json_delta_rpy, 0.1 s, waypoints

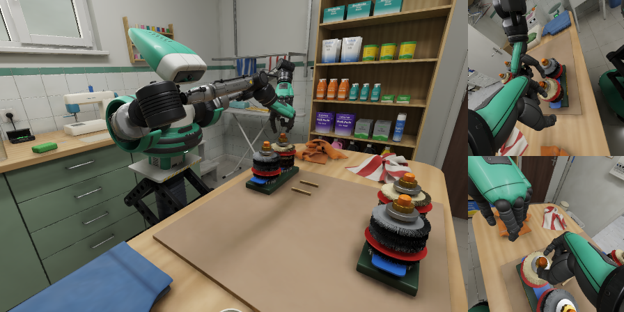R 479 115 198, -15 27 -95, 86 50 1, 18, tips 15 24 124, 16 70 125, 6 43 72, -10 40 62, -21 39 56. L 432 221 228, 0 0 -100, -26 96 0, 28, tips 15 -17 124, 15 -76 125, 6 -44 74, -10 -41 66, -22 -39 60. Base. Camera 734 -709 413, -46 82 -35, 88 48 -3

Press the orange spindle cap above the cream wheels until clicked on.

{"right": {"position": {"x": -15.4, "y": -8.6, "z": -3.5}, "rotation": {"roll": -0.4, "pitch": 0.3, "yaw": -0.5}, "grip": 0.19, "thumb": {"thumb_x": 0.1, "thumb_y": -0.2, "thumb_z": 0.0}, "index": {"index_x": 0.0, "index_y": -0.2, "index_z": 0.0}, "middle": {"middle_x": 0.0, "middle_y": 0.0, "middle_z": 1.7}, "ring": {"ring_x": 0.0, "ring_y": -0.1, "ring_z": 2.7}, "little": {"little_x": -0.1, "little_y": -0.1, "little_z": 2.7}}, "left": {"position": {"x": -0.2, "y": -0.5, "z": 0.2}, "rotation": {"roll": 0.1, "pitch": 0.0, "yaw": 0.5}, "thumb": {"thumb_x": -0.2, "thumb_y": 0.2, "thumb_z": 0.0}, "index": {"index_x": 0.4, "index_y": 0.2, "index_z": 0.0}, "middle": {"middle_x": -0.2, "middle_y": -0.2, "middle_z": -0.3}, "ring": {"ring_x": -0.1, "ring_y": 0.0, "ring_z": 0.1}, "little": {"little_x": 0.5, "little_y": -0.1, "little_z": -1.0}}, "base": {"forward": 0.2, "left": 0.1, "turn_left": 0.0}}
